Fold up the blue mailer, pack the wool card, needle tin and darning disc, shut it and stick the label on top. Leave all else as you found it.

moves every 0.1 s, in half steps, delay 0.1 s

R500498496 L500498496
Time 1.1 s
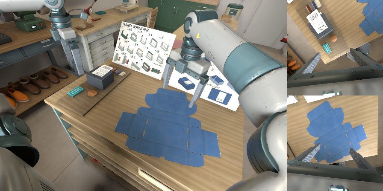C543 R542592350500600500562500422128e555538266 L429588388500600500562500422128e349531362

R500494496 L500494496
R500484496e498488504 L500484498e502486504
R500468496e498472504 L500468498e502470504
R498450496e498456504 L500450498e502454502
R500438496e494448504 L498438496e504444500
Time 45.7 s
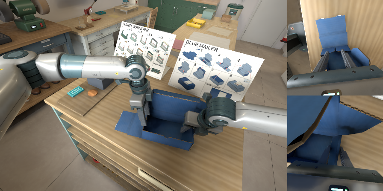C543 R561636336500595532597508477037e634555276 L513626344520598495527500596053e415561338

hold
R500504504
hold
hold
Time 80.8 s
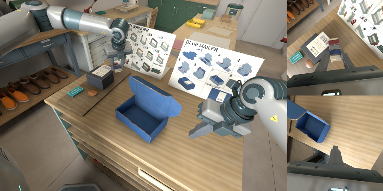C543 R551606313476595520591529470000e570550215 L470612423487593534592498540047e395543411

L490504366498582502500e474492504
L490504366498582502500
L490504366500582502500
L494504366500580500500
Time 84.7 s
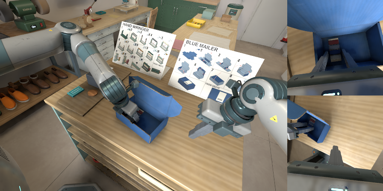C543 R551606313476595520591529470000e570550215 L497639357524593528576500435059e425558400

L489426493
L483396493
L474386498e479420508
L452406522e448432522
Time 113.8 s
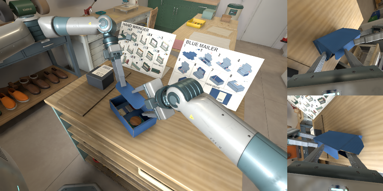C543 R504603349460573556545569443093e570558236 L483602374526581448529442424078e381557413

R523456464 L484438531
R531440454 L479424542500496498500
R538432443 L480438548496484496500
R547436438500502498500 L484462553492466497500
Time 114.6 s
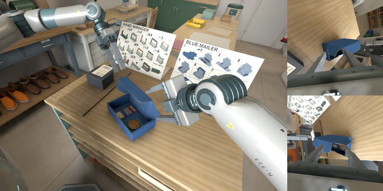C543 R518591334467575557539566436092e570551218 L480591390544576452548435440078e368553413

R546526476492526499500 L498514530492466497500
hold
hold
R502502498
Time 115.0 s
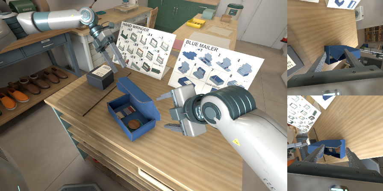C543 R526595330475578558530563428092e569551211 L479594395554573458557432454078e359556413

hold
R498500498
hold
hold
L496500498
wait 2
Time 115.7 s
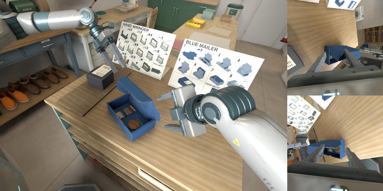C543 R526596330475578558530563428092e569551211 L479594395554573458557432454078e359556413

hold
R513502485497486492486 L505500490
R528508470493470485500 L514500479
R543512455488456477500 L523502466500500502500
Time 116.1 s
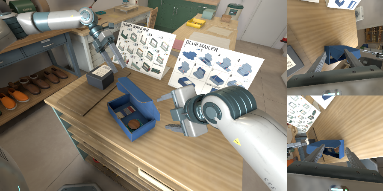C543 R527596329475579556534562429078e569551211 L479594394554573458557432454078e359556413

R548516448486450471500 L531504457502500504500
R547524454486446469500 L532504453502500504500
R541532465484444469500 L534504453502500504500
R529550488484444469500 L532504453
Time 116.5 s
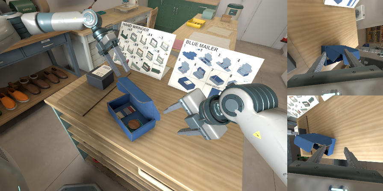C543 R535599322474587543562549439078e569551210 L485595388552575459558433453078e364555413

R517562509484446469500e510504575 L531502457502500502500
R502560528488456473500e508504584 L525502464502500502500
R491544537490468481500e506500580 L522500470
R487524533 L520500470500500502500
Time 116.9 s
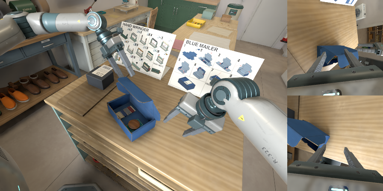C543 R538609324478593528584533457078e570551220 L490596381551576459559435452078e370554413

R486510523498492494500 L522500470
R485502511502498498500 L516498477
R480502500
R474504496504502502500 L504498494
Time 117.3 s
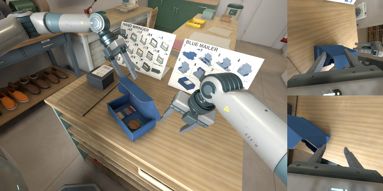C543 R536611327480595525588529461077e571551228 L493596377550576460560436452078e375553414

R467504494504502504500
R461506495504500504500
R458508497506500504500
R454508502506500504500
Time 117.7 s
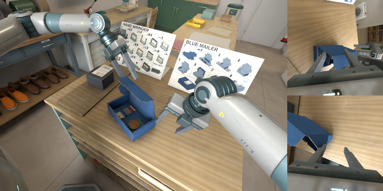C543 R531612326479594527587531462077e571552227 L494596377550577460560436452078e375553413

R454506508506500506500
R455506514506500506500
R456504521506500506500
R460504529506500506500
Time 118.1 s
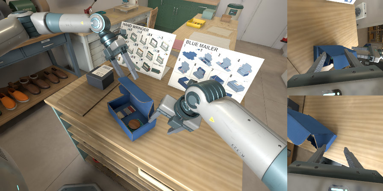C543 R524614328476592531586535463077e571554227 L494596377550576460560436452078e375553413

R468502533506500506500e500504530
R478502526 Le502500500
R493498509 L496498498
R518494477498504500500 L481496508
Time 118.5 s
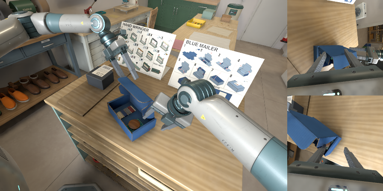C543 R519614333474590533585538464077e571555232 L494596377550576459560435452078e375553413

R544490446496510500500 L463498515500500500500
R561482437503528514500 L451498520502500502500
R562470445512544529500 L451500518
R538450471519560539500 L465500513
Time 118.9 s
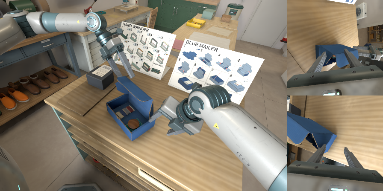C543 R526613326473589536580541457078e571555223 L488596379550577460560436452078e371553413

R512428493519570543500
R487414513518572545500
R479414518515568543500
R481438514510546529500
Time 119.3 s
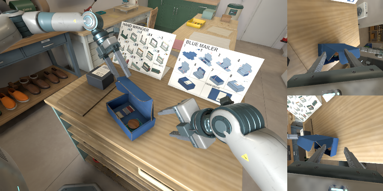C543 R529601324471578556546563437078e568556205 L485596381550577460560436451078e367553413

R488466507505524516500
R494488502502508506500 L498498498
hold
hold
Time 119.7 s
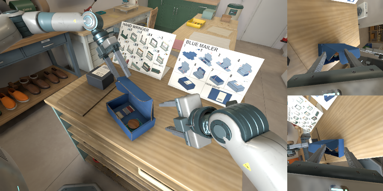C543 R527596326473573563529569433078e567555202 L485596381550577460560436452078e367553413

R498498498
R487498517498498498500e509490533 L498496498
R466500553492496497500e517484591 L498496496500498502500
R446500582488494495500e523480637 L502496494502500502500
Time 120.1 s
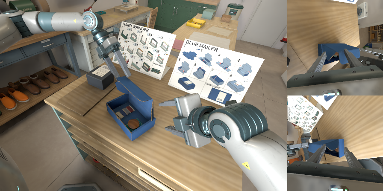C543 R526595327473573563529568433078e568555202 L485596381550577460560436451078e367553413

R435502593487496493500e518482653 L507500489502504504500
R434502583487496493500e509478642 L515500483506510506500
R441502567487496493500 L518500471509512509500
R450502548487494493500 L517500463511516511500
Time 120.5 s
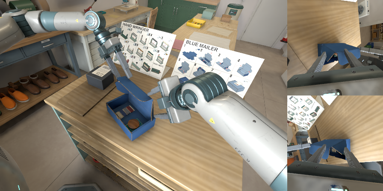C543 R516596342473579556533562429078e571551225 L487596379546579460560439449078e370552413

R458504529487492493500 L513504463513516513500
R461510513489486493500 L501510466513518511500
R460516497492478495500 L485516467511522511500e534486497
R461520485494472496500 L473520468509526507500
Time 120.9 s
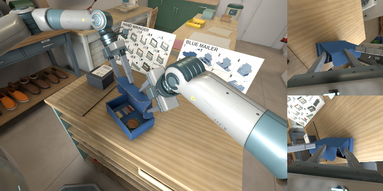C543 R509598347474584548540555427078e570548240 L489597373537585462559447439078e379549413

R460524477496470498500 L467522468504526504500
R468522480498476500500 L472522474502520502500
R479516488
R492508495500494500500 L493510490
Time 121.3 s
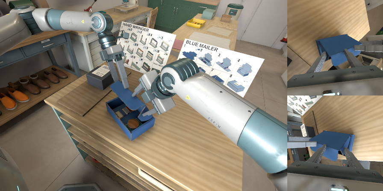C543 R504601344468585542552553433078e569549243 L484600369529587461552451430079e381548413

L498504494498502500500
R498502500
hold
R498502498500500500500 L498504496
R489510493500494500500 L487512491496502496500
R481518485500486498500 L475522486492504495500
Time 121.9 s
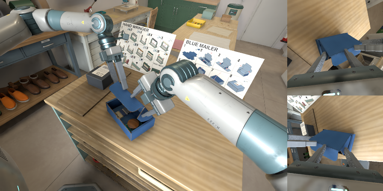C543 R503601343467585542553553434078e569550243 L483601369529587461551451429079e381549413

R474528478498478498500 L467532483494514496500
R474536474496474496500 L463538483498522500500
R476538474494472496500 L467540485504526504500
R484538477496476494500 L471538486506526504500
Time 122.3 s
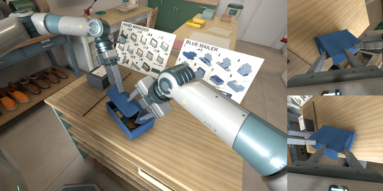C543 R500605340464585537560552439078e569552243 L479605367528586456545448427078e377553413

R502526494500496500500 L481528489506518504500
R521512510507518508500
R536500525511534513500e505516460
R540498529511538513500
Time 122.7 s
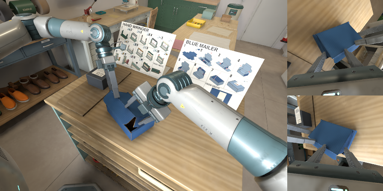C543 R499610339462586535563552443078e569556243 L475610365521587456537451421078e378555413

R528524522504528506500
R513552513498516498500 L496498498
R502558506 L484488497504492500500
R498542502 L471476494510486499500
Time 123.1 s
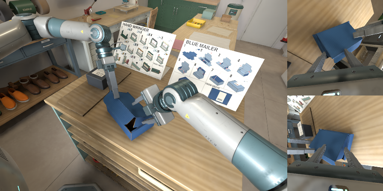C543 R504614343464583544550556435078e570559239 L475610365521587456537451421078e378555413

R498522498 L459462491516478497500e456456499
L451452486520474496500
L447448488520472496500
R496510496498498500500 L449450488518472497500
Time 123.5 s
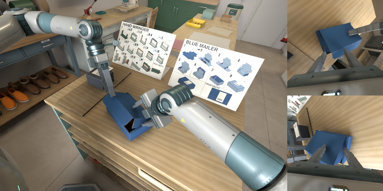C543 R505618344466583544550556434077e570561240 L470605364526590465545457422078e371549413

L465466493512480499500
L481482493
L494494496
hold
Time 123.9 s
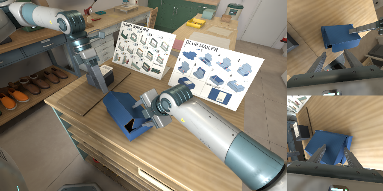C543 R505618344466583544550555434077e570561240 L463599362531592477554463425078e365543413

hold
L500504478514500499460
L505514456526498500460
L509522435538498501460
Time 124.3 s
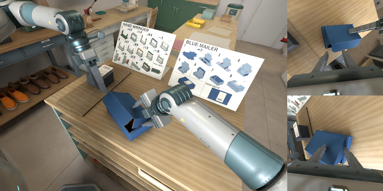C543 R504618344466583544551555434077e570561240 L463600361531593480555465424042e366543413

L515532429542498501462
L529548434532498500500
L542564445e623510484
L544568471506500500500e582530492
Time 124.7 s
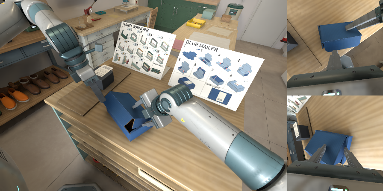C543 R505618344466583544551555434077e570561240 L466606350531595500556482419000e385537411

L538560495502500500500e548540496
L531544514e520536500
L528530520
L521520516
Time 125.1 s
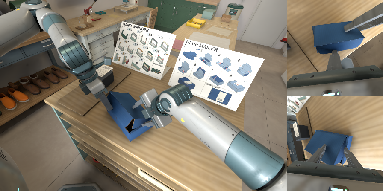C543 R505618344466583544551555434077e570561241 L473615349530595502556484419000e396542410

R496508496498500500500 L515514511
R496512498492502495500 L506514504
R494516500483504489500 L502516502
R494518500477502484500 L498518498
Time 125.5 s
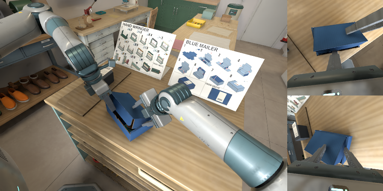C543 R505618344468585542551553432077e570560241 L475618350530595502556484419000e397545410

R492520503475502484500 L496516498
R492520501477500484500e485472571 L496516498
R492520501479500484500 L498514498
R494520498481500485500 L498512498
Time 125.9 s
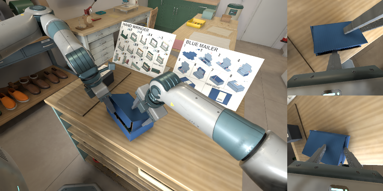C543 R504620344477592531555538426077e568556252 L475621350530595502556484419000e397547410

R494518498481500487500 L496506498
R494520498479500488500 L490484495
R494522498477500484500 L479460492
R494524498475500482500 L464436497
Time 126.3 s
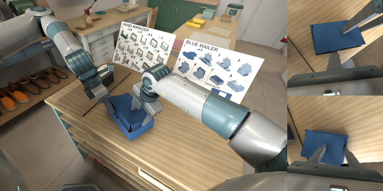C543 R504622345485597520558525422077e565551262 L474621350530595502556484419000e397548411

R494524498472500480500 L452428504
R494524498472500480500 L458444507
R494524498475500482500
R496522498481500485500
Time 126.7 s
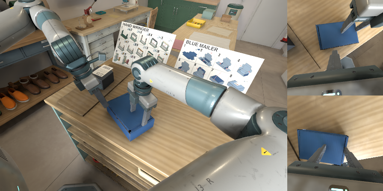C543 R504624345497600504560505420077e559547275 L467611350531595502556483419000e390541411

R496520496487500491500
hold
R496510494
R493476492
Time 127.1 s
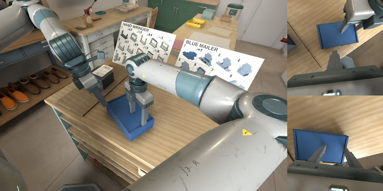C543 R503625345503600498559497420077e555545282 L467611350531595502556484419000e389540411

R491444491
R491438493 L498498498
hold
hold
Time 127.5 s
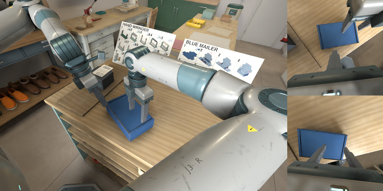C543 R502618345502600497560496420078e555542282 L467611351531595502556484419000e389540411

R500494496
hold
hold
hold
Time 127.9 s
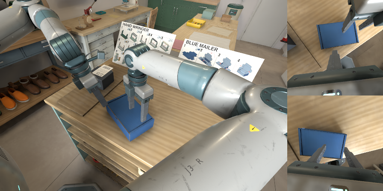C543 R502617344502600497560496420078e555541282 L467611351530595502556484419000e389540411

hold
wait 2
R522478478506500496460e516482469 L498494528496470502530e486492501
R545460458512498493500e529470436 L497488560490440507500e474488502
R562444443515498491500e537462411 L495482591487412511500e466486503
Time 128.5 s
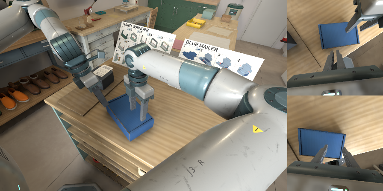C543 R504615343504600499560497420048e555540281 L467611353530595503562483424027e389540411

R560446443513498491500 L496478603485398513500e468486502
R543462461510498493500 L494478609485390513500e472488502
R523480480 L493478611485388513500e480486500
L489480613485388513500
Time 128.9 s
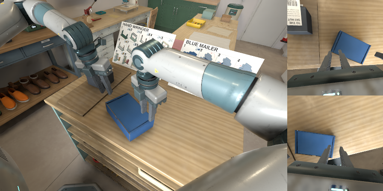C543 R513607335508599506561500420038e561534266 L466607370519598508595484473030e383537412

R500498498 L487480611483388513500
L480484606479390512500
L474486602475392508500
L468490599468394500500e436516505
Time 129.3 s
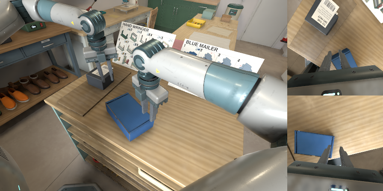C543 R514607335508599506561500421038e562534265 L464604389506600505592492537030e379536412

L463492597461396493500e418526504
L459494597457396487500e404532501
L457496598455398483500e400538498
L456496600455398483500
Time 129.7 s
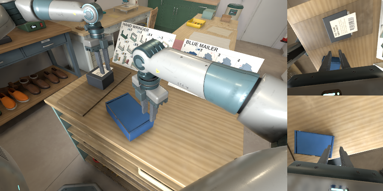C543 R514607335508599506561500421038e562534265 L458603405512598487554505584030e366540412

L456496600455398483500
L456498600455398485500
L454504600451400486500
L451506596438410483500
